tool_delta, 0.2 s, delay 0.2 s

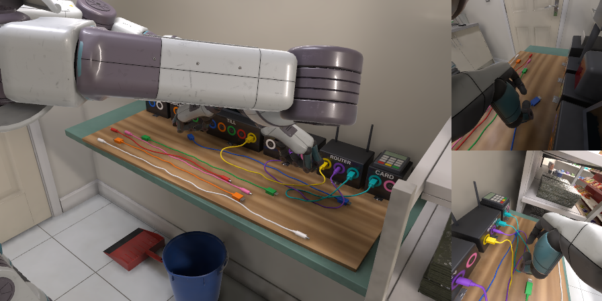R 204 622 963, 20 96 19, 74 -2 -67, 12, tips 24 35 133, 26 81 135, 8 54 93. L -119 670 1276, -3 91 42, 100 0 6, 8, tips 24 -38 134, 26 -78 135, 9 -54 93. Base. Camera 730, 0 51 86, 100 0 0

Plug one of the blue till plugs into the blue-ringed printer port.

R500500500500500500499t500500500i500500500m500500500 L509499526508505484510t500507500i499493500m500500499 B500500500
